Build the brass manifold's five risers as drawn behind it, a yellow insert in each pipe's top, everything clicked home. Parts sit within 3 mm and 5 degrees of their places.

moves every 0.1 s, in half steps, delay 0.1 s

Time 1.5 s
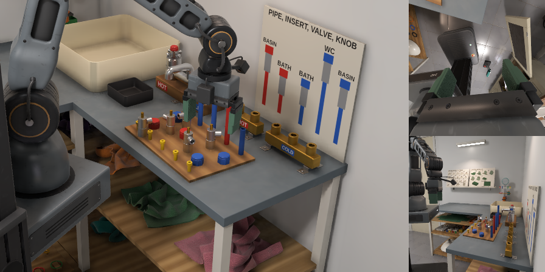C529 R512659557500600499589500453094e440568543

hold
R500506500
R500518500e500518500
R500534500e500536500
R500546500e502544500
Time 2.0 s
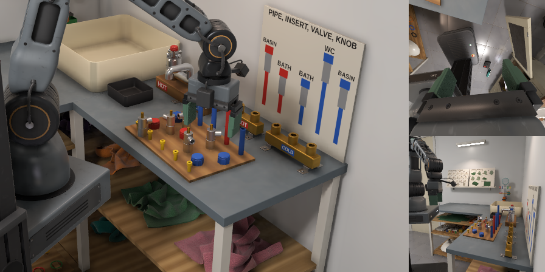C529 R512662557500600499589500453094e441569543

R500550500e504542500
R500544500e502540500
R500538500e500540500
R500532500e496540500
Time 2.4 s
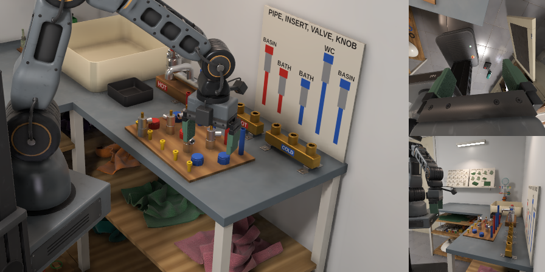C529 R512673557500600499589500453094e441579543

R500520500e494532499
hold
hold
hold
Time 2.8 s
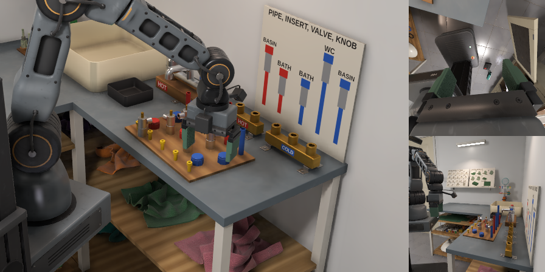C529 R512676557500600499589500453094e440585543

hold
hold
R505500513500502500460
R509500531500502500460
R518500556500504500460
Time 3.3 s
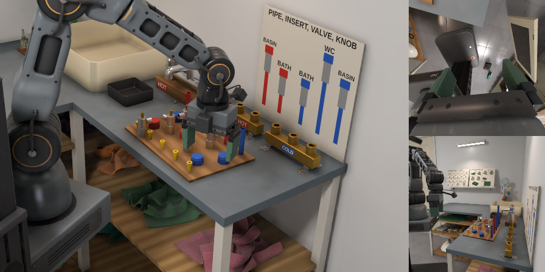C529 R513676558500600499588500453094e441585543

R525498579500508500460
R531498600500512500460
R536498613502514500460
R537498617502516500467
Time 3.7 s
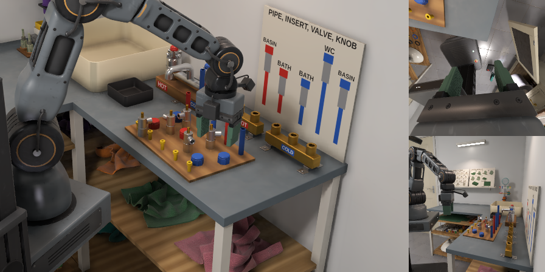C529 R518676575500600499585499448061e448588549

R537498617502518500500
R537498617502518500500
R537498617500518500500
R537500617500518500500
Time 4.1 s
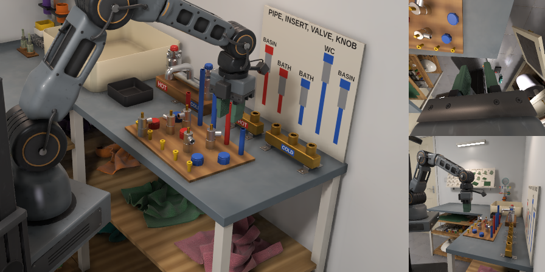C529 R526675601500600499578500437028e458595561

R535504615502518500500
R532524604502516500500
R530548590502514498500
R523568563502512498500
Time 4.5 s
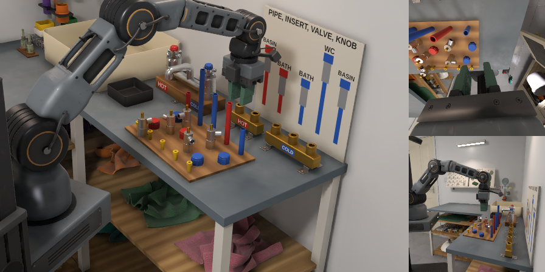C529 R534677626499600499569500427028e469610576

R514574536500510500500
R506566517500508500500
R503552506502506498500
R502532500
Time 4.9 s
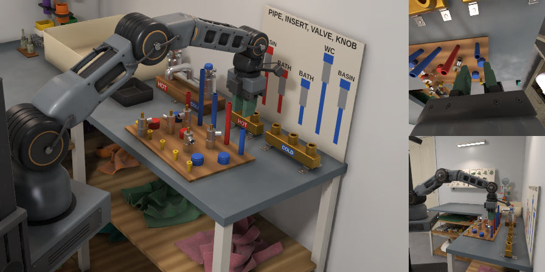C529 R537692636499600499563500422028e474623583

R500516498
R500508500
R500506500
hold
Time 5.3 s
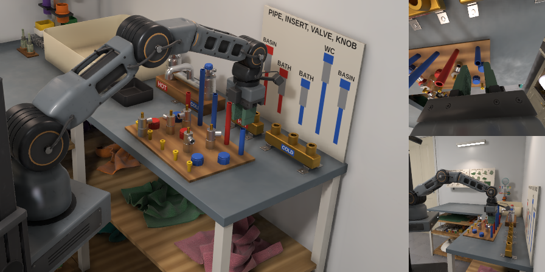C529 R537696636500600500562500421028e475624583

hold
hold
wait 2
R500516500
R502534498
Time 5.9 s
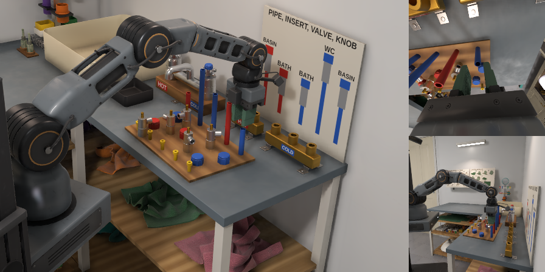C529 R537697636500600500562500421028e475624584

R502556498
R502568498
R500562498
R500542500500502500472
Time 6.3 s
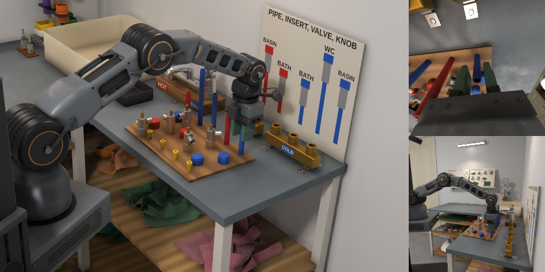C529 R537710635500600500562500421028e477629585

R500518500
R500506500
hold
hold
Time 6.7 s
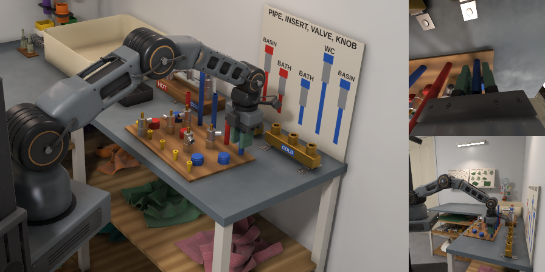C529 R537714635500600500561500421019e478631586

hold
R500496500
R500484500
R500468500
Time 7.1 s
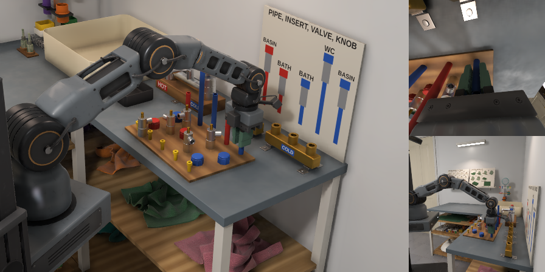C529 R538713635500600500561500421014e478631586

R498442502500496500500
R498414504500494500500
R489394507500492500500
R476388513500488500500
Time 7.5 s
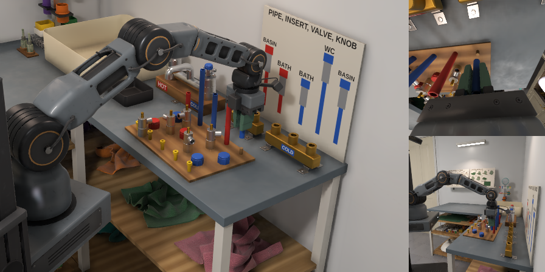C529 R537698636500600500564500423014e475625584

R455404527498484500500
R433428541498484502500
R416464553500482502500
R403492559500482500500
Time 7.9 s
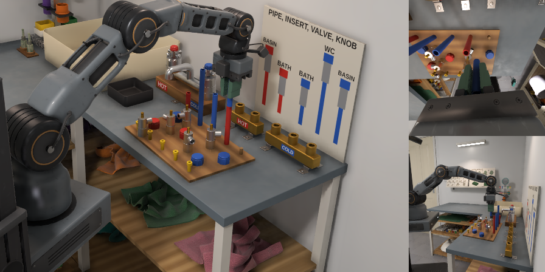C529 R525679643500600500572500431014e468616584

R396508563500482500500
R396512565500482502500
R400514561500484502500
R407516556502486500500
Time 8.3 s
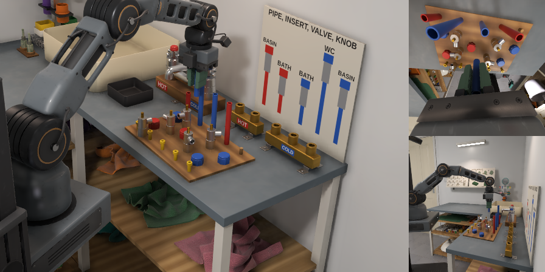C529 R503681657500600499581500442014e457611589

R422516546502490500500
R440518535500492500500
R459520526
R474518515500496500500
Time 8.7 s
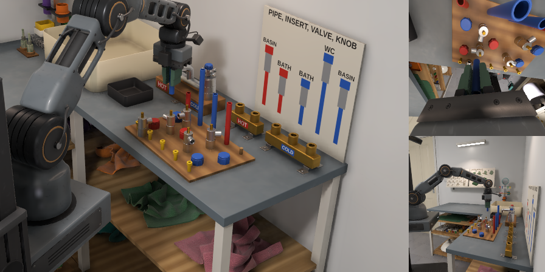C529 R487685666500600500585499448014e450612593

R489512507
hold
R500502500
R500500500
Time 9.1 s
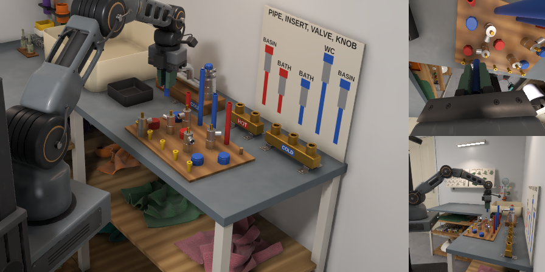C529 R484687667500600500586500449014e449613595

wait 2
B500500499
B497500492
B492500477
B486501460
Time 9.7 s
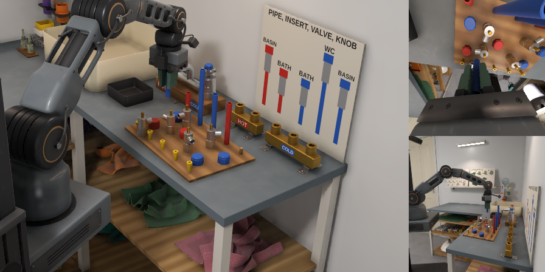C529 R486687666500600500585499448014e449613594

R502500498 B481501446
R502500496 B478501438
B476501434
B476502432
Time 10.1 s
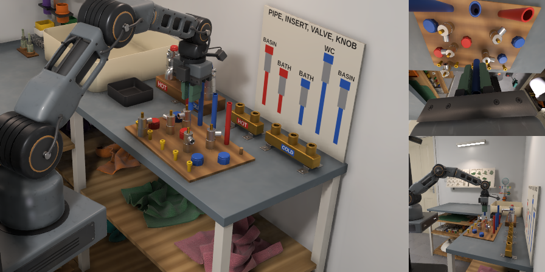C529 R504687644500600500575500434014e455613582

B477502434
R502500500 B479501443
B483501455
R498500502 B488501467
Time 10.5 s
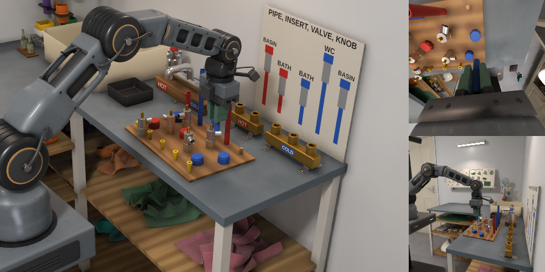C529 R520687616500600500561500421014e460613564

B494500482
R500500504 B501500496
B513500501
R500502502 B526500500
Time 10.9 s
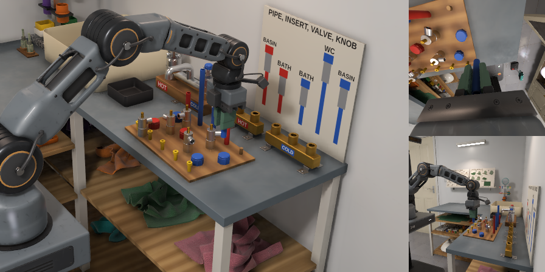C529 R523687610500600500557500418014e461613558

B539500499
B549500498
B556500498
B560500498
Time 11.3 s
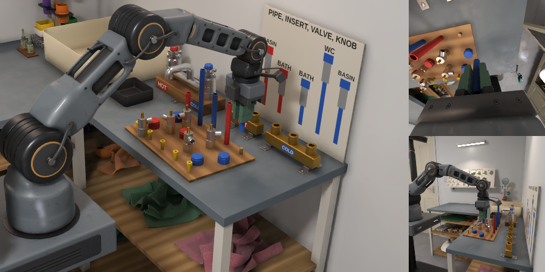C529 R538687622500600500557500418014e473613568

B560500499
B557500499
B551500499
B541500499
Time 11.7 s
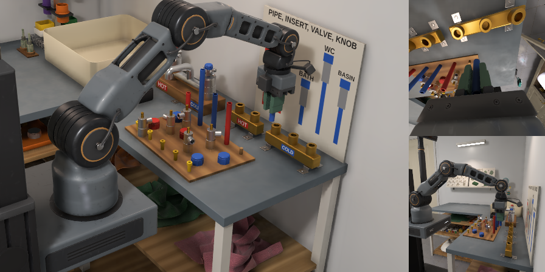C529 R559687637500600500557500418014e494613584

B530500500
B517500500
hold
hold
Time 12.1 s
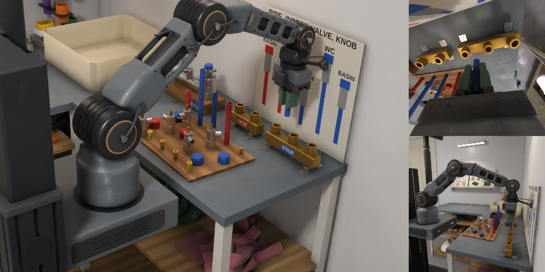C529 R568687644500600499557500418014e505613593

hold
hold
hold
hold
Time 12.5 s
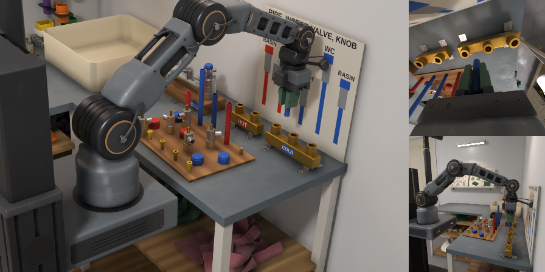C529 R567687644500600500557500418014e505613593

R493508511500498500500
R485520522500496500500
R479532530500494500500
R478538532500494500500
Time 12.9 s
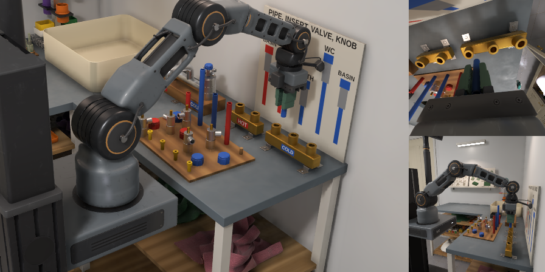C529 R565690647500600499559499419014e505614594

R483532522500494500500
R493522509
R500512500
R500506500
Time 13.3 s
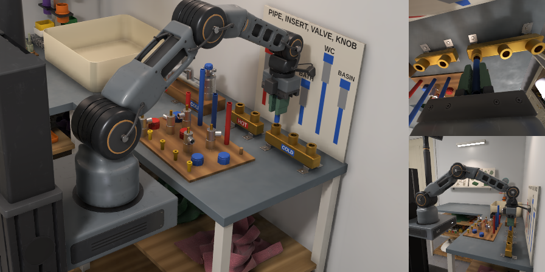C529 R562696651500600499562499421014e504617597

R500502500
hold
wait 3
R500504500
R500510500
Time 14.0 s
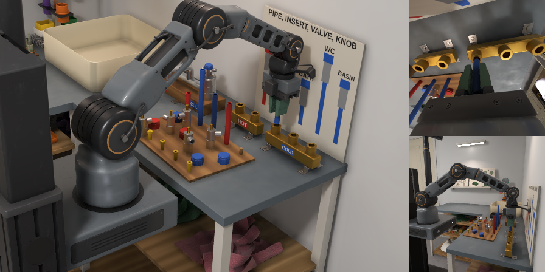C529 R562697651500600499561499421014e505617598

R500512500
R500512500
R500514498
R500520498
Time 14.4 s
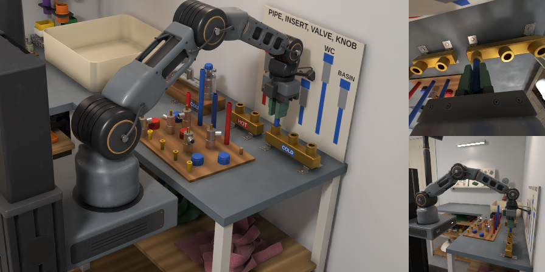C529 R562699651500600499561499421014e505618598

R500522500
R500522500
R500520500
R500522500
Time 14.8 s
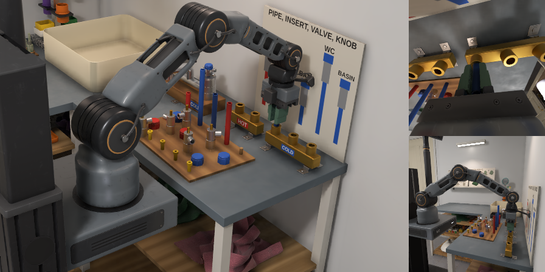C529 R562704651500600500561500421014e506620599

R500532500
R500544498
R500522498
R500496498
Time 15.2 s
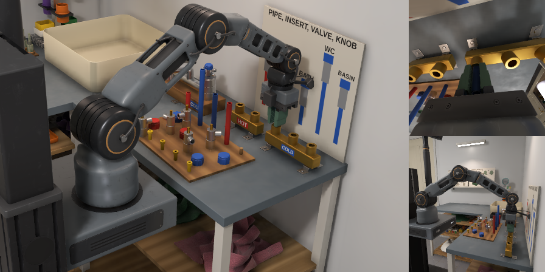C529 R562705651501600500562499421015e506621599

R500492498
R500490498
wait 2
R500492498500500502511
hold
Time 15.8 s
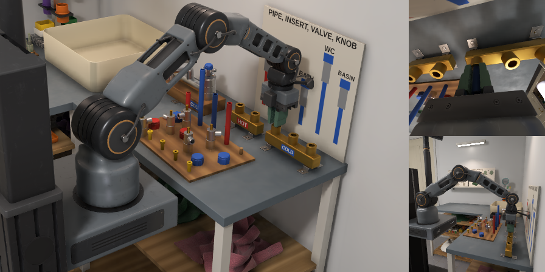C529 R562705651501600500562500421014e506620599

hold
hold
R498502500
R498502502
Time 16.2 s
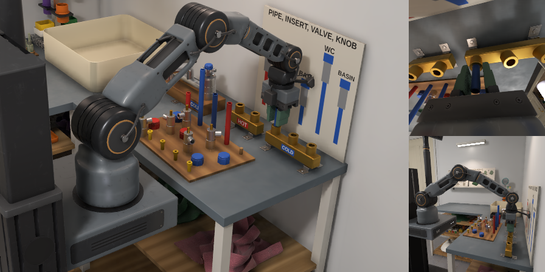C529 R563704651501600500562500421025e506620599

hold
R500496500
R500482500
R498464498
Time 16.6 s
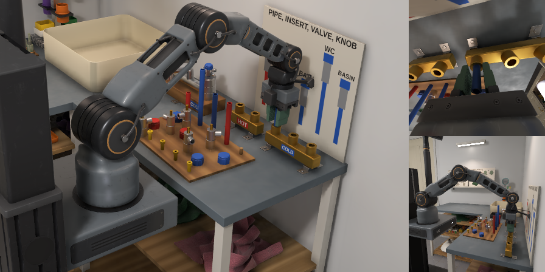C529 R562704651500600500562500421025e506620599

R494436495
R487412490
R468410476
R448426462500500500503
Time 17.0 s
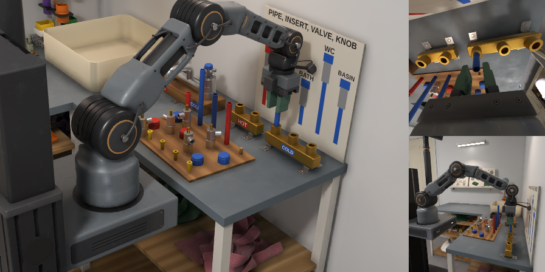C529 R561691650500600500562500421025e503613596

R423460455
R406490459
R404508491
R412514526
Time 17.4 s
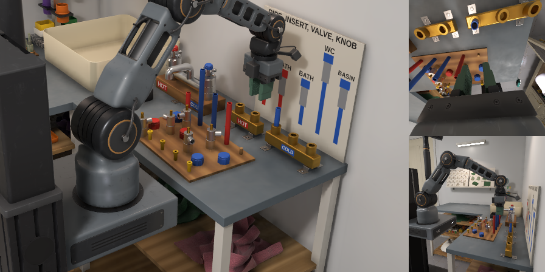C529 R545681641501600500562500421027e490598586

R431520540
R450522535
R471522521
R489518509
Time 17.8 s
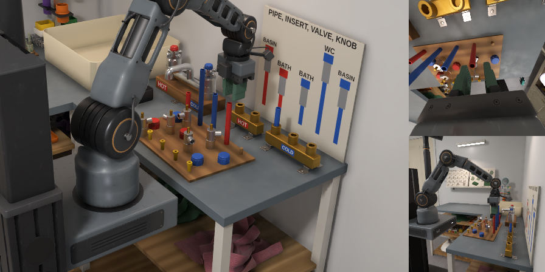C529 R529685648501600500562500421028e484596589

R498512502
R500506500
hold
hold
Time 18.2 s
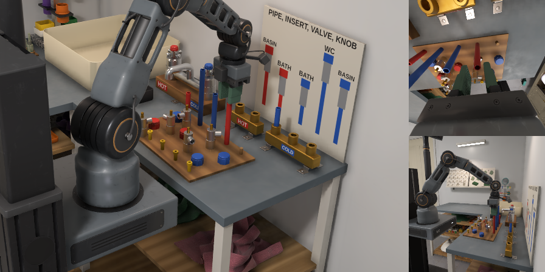C529 R528688649500600500562500421028e484597590

R502500500
hold
hold
R500500500
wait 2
R500514500
R500534500
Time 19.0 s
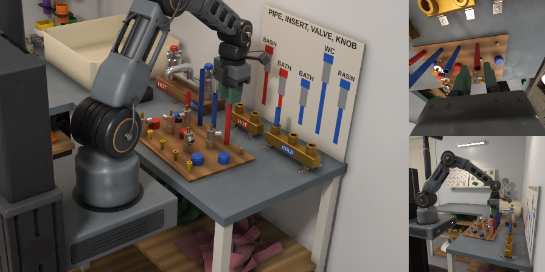C529 R528688649500600500562500421028e484597590

R498556498
R498570498
R500560498
R500540500500500500472
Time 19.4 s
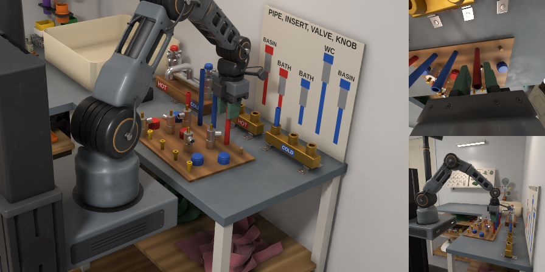C529 R528701649500600500562500421028e487601593

R500520500
R500506500
hold
hold
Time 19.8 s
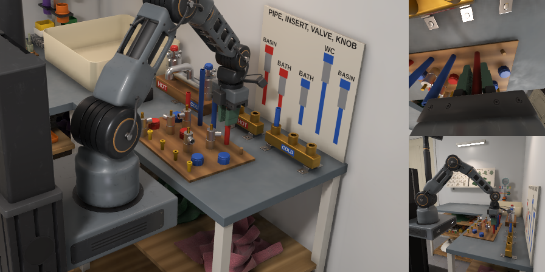C529 R528705649500600500562500421015e488603596

hold
R500496500
R500484500
R500468502
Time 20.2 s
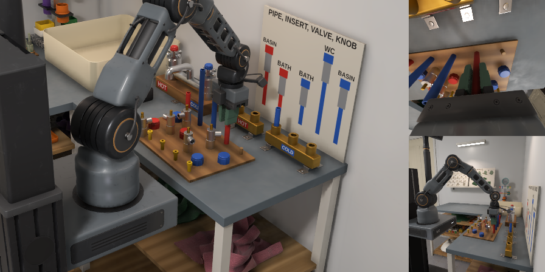C529 R528704649500600500562500421014e488603595

R503446508
R507432523
R518438558
R530452592
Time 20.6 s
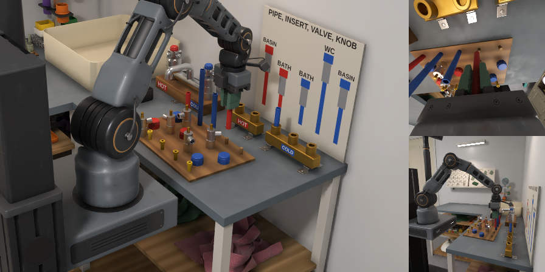C529 R529691653500600500562500421014e486600593

R534470605
R533482600
R527494586
R521502567
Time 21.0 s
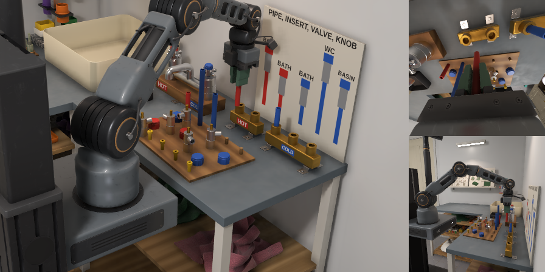C529 R536685675500600499562500421014e491612605

R514508540
R506512517
R501510506
R500506502
